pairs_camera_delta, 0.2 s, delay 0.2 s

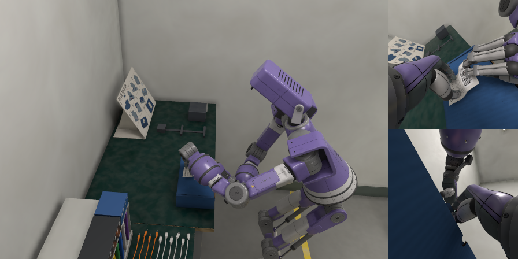R 42 188 1754, -78 -21 58, -25 -75 -61, 0, tips 15 43 124, 20 54 125, 4 53 125, -12 47 121. L -15 197 1766, -4 81 58, -2 58 -82, 31, tips 16 -24 124, 21 -70 126, 4 -70 125, -12 -71 122. Base. Camera 2065, 4 -81 -58

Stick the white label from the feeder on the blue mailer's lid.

R: position x=+0 y=+0 z=+0 thumb thumb_x=+0 thumb_y=+11 thumb_z=-4 index index_x=+0 index_y=-6 index_z=-2 middle middle_x=+0 middle_y=-5 middle_z=-3 ring ring_x=+0 ring_y=+0 ring_z=+0 | L: position x=+3 y=+12 z=+10 rotation rx=+0.1 ry=-0.1 rz=+0.2 grip=+1 thumb thumb_x=+0 thumb_y=+0 thumb_z=+0 middle middle_x=+0 middle_y=+0 middle_z=-1
